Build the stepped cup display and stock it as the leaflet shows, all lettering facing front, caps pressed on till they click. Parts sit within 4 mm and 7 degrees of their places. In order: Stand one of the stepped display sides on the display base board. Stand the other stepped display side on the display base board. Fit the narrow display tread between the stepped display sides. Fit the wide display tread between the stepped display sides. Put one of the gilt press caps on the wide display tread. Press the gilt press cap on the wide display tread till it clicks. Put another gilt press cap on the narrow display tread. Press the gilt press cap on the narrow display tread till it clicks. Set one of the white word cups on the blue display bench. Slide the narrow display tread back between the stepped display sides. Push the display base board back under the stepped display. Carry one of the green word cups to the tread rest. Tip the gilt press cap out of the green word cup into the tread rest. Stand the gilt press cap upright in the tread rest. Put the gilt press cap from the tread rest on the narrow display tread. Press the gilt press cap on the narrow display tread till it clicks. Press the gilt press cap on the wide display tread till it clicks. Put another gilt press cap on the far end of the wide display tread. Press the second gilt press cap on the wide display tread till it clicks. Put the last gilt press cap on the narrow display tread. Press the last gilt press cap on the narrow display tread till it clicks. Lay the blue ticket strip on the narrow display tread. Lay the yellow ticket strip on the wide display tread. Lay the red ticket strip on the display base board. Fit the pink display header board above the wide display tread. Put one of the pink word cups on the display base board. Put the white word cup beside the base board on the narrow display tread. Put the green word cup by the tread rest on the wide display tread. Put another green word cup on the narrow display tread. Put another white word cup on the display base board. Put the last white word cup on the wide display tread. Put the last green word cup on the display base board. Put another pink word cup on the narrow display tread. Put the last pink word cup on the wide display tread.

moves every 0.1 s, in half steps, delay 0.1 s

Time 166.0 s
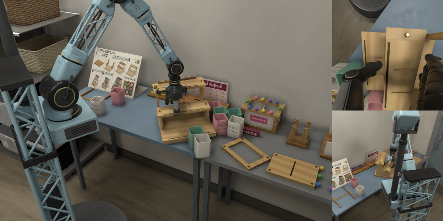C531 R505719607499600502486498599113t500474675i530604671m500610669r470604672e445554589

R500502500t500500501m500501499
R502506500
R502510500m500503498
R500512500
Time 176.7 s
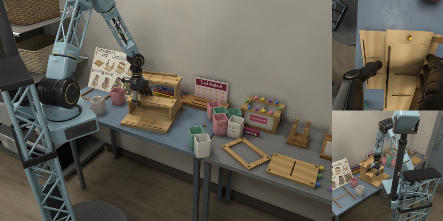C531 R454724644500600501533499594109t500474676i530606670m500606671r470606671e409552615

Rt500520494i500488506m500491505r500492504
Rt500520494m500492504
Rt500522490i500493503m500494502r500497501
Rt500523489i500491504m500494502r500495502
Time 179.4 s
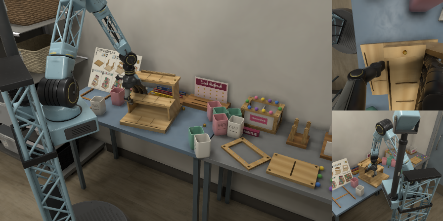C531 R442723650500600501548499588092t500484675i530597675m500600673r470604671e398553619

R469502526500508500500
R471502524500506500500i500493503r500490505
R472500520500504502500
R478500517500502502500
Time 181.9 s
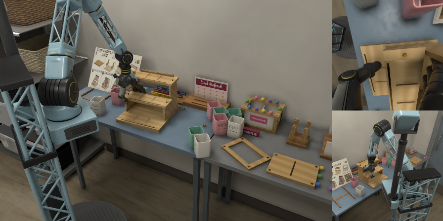C531 R437724655501600501556499583120t500469672i530614665m500612666r470612666e392553621

Rt500498501r500499501
Rt500501500
Rt500502499
Rt500502499
R502500498500498500500
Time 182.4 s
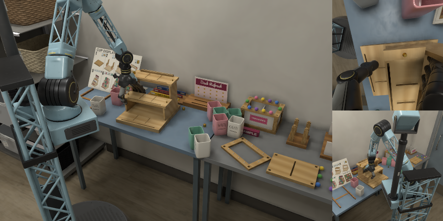C531 R437724655501600501556499583122t500464674i530609668m500609668r470610668e392553621

R519500489502490500500
R536502481504480499500t500501500
R545506478510480497500
R542510480513486494500t500500501e559492474
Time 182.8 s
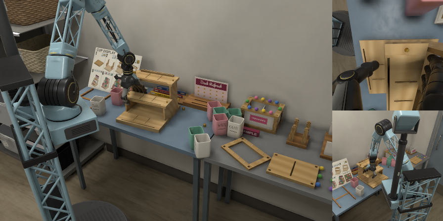C531 R442724653501600503548497588121t500465674i530609668m500609668r470610668e397553619

R528508484515492492500t500499501
R517504492513498492500
R511500492513500494500i500501500
R507496495513500494500
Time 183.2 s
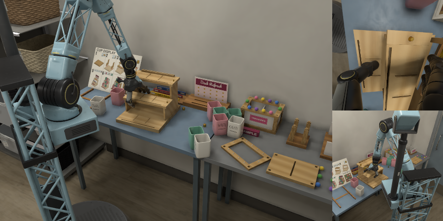C531 R447725650507599514543485589121t500464675i530609668m500609668r470610668e412550611

R505490489509500495500m500500501r500500501
R500486484506500497500
R497486478504500499500
R498488474
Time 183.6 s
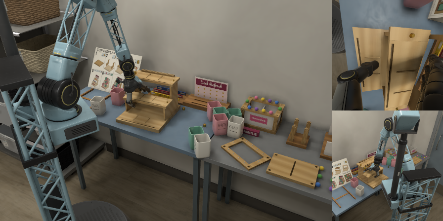C531 R448724648509598518542479588122t500464675i530610668m500610668r470611668e417548605

R499486466r500499500
R498482460
R512472454498500502500
R524464452496500503500
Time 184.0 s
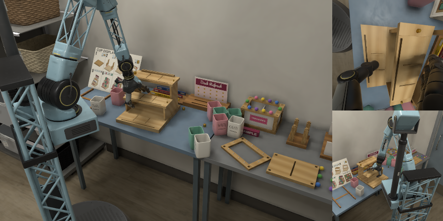C531 R449719639509598519542479588122t500464675i530610668m500609669r470609669e419543595

R535454449496500503500
R543452444494502503500
R562456439490504503500
R577466443489504506500e480496505
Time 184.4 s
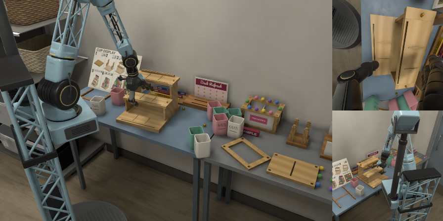C531 R458709627507598516544483588122t500464675i530610668m500609669r470609668e412538588

R589476445487506506500e502506516
R597480446485508506500e517514520
R602482447485508506500e528520524
R603482455485506506500
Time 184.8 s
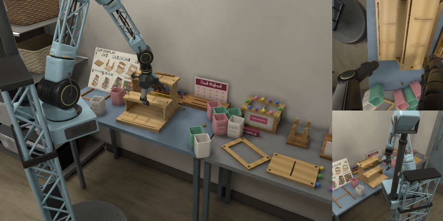C531 R474705617503600508548492588122t500464675i530610668m500609669r470609668e414539589

R607482473489506506500
R612484491492504503500
R611488511
R605490528
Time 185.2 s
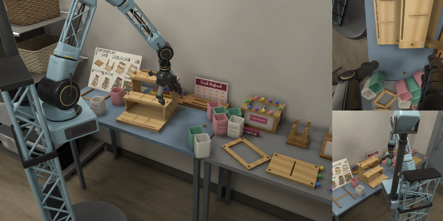C531 R497701613500600501551499586122t500464675i530610668m500609669r470609668e423544594

R587492532e537536533
R569494529500500498500e528530528
R546496526
R531498522
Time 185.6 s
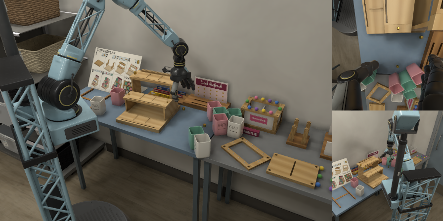C531 R514700619499600500551500586122t500464675i530610668m500609669r470609668e431552600

R519500518
R510500513
R505498505
hold
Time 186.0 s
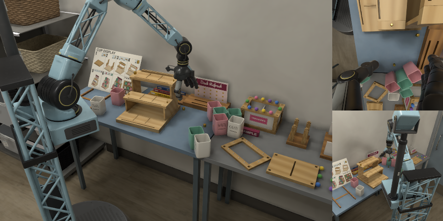C531 R518700622500600500551500586122t500464675i530610668m500609669r470609668e434554602

hold
hold
R497514494498492500500
R496530486496480503500
R495546478496470503500
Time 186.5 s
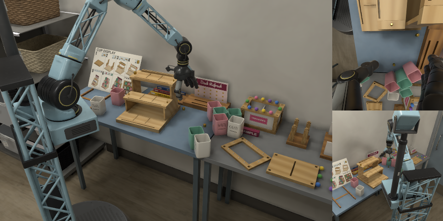C531 R517701622500600500547500588122t500464675i530610668m500609669r470609668e435555603

R494554475496466503500
R490558475496464501500
R491558479494462501500
R491560481494462501500
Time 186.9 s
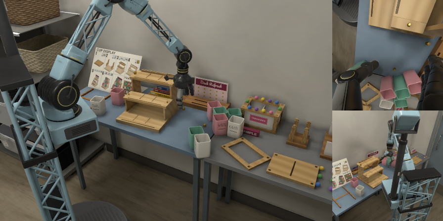C531 R516711617499600497527503596122t500464675i530610668m500609669r470609668e440558602

R492566485496468501500e528530512
R492582489498482500500e535542519
R489598493e544554524
R490598497
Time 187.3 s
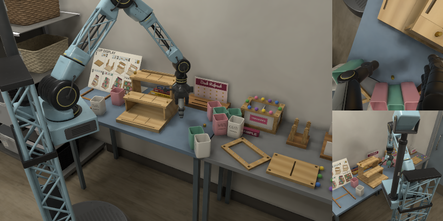C531 R515726614499600493505507600122t500464675i530610668m500609669r470609668e447565605

R490586501
R493564505
R495548505
R498528500502498498500
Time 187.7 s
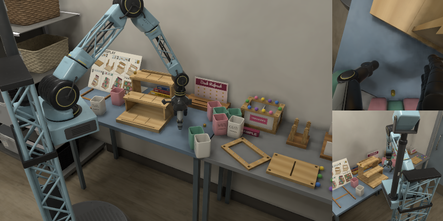C531 R513744614499600493505507600122t500464675i530610668m500609669r470609668e456576609

R498516498
hold
hold
hold
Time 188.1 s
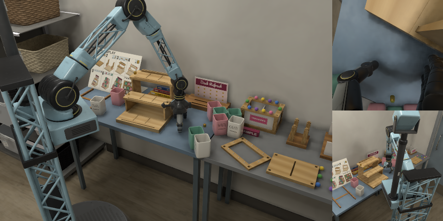C531 R512748614500600494504506600122t500464675i530610668m500609669r470609668e458579609

R500500500
hold
R496500503
R492500503
R491500505
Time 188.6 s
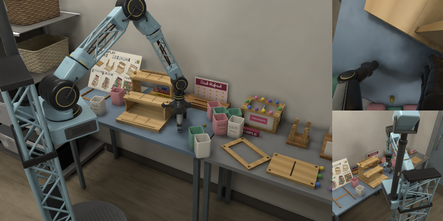C531 R512748615500600494504506600122t500464675i530610668m500609669r470609668e458579609

R489500506
R486498504
R482498500
R476500499
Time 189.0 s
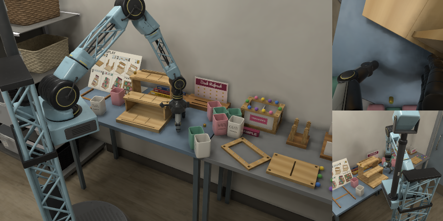C531 R510748616500600494506506600122t500464675i530609669m500609669r470609668e456578610

R468500502
R462500505i500502499
R458502506i500504498
R459504508i500507496
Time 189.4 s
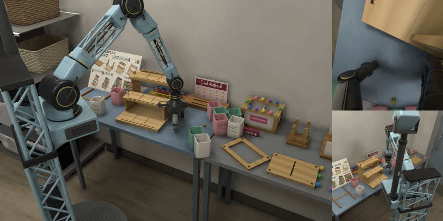C531 R507748615501600494510506599122t500464675i530606670m500609669r470609668e455576611

R461502507i500510494
R463502507i500510493
R467502507i500506495
R473502506
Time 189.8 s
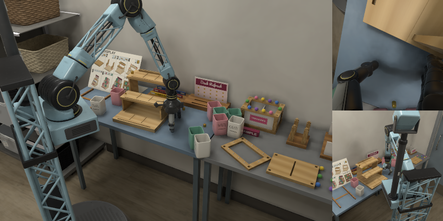C531 R501748616500600494511506599122t500464675i530608670m500609669r470609668e453575611

Ri500505496
R492500499i500506496
Ri500506496
hold
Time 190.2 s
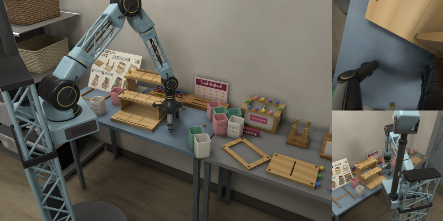C531 R500748616500600493508507599122t500464675i530610668m500609669r470609668e452575612

Ri500505497
Ri500503498
Ri500502500
Ri500501500
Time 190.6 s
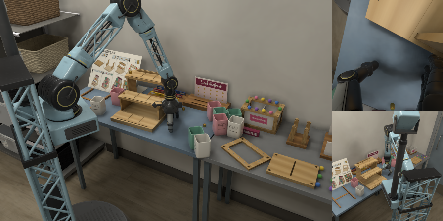C531 R500748616500600493508507599122t500464675i530610668m500609669r470609668e452575612

Ri500501500
R492500501500492502500i500500499
Ri500505496
hold
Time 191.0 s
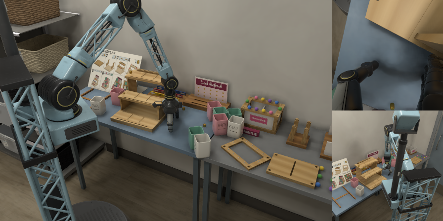C531 R500748616500600493508507599122t500464675i530609669m500609669r470609668e452575612

R488500502i500505496
R484500502
R478500501
R470500500
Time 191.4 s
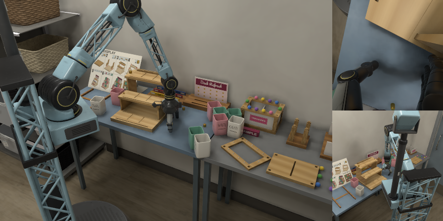C531 R499748616500600493509507599122t500464675i530610668m500609669r470609668e451575612

R468500500
R468500502i500504498
R472502502i500501500e492496503
R474502504i500500501
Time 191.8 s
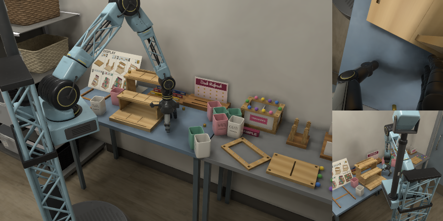C531 R496748615501600493511507599122t500464675i530609669m500609669r470609668e450574612

R478502503i500501500
hold
Ri500505496
hold
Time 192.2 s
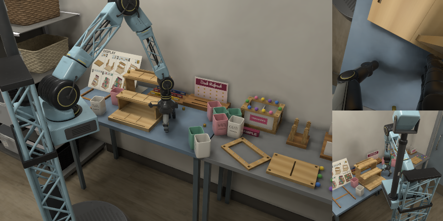C531 R494748615500600494510506599122t500464675i530607670m500609669r470609668e449573612

hold
R511492494i500506495
R531480488i500508494
R543456490
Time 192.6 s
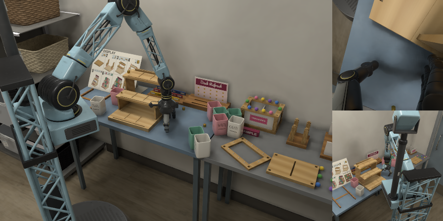C531 R497746614500600493507507600122t500464675i530612666m500609669r470609668e450573611

R542436494i500500501
R536414501i500496504
R537402503i500495504
R539396505e459452479
